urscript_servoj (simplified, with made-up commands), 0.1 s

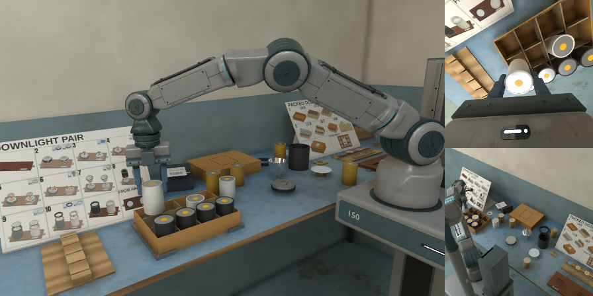R joints 24 55 -25 58 22 71 67, 605 -380 146, -1 1 -100, -92 39 1, 54. Torso joints 519. Base. Camera 862 371 469, -52 -81 -27, -84 55 -3
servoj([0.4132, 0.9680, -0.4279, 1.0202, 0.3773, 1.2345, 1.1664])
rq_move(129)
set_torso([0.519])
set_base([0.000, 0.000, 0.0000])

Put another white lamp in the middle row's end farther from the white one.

servoj([0.4129, 0.9933, -0.4200, 1.0473, 0.3854, 1.1820, 1.1585])
rq_move(153)
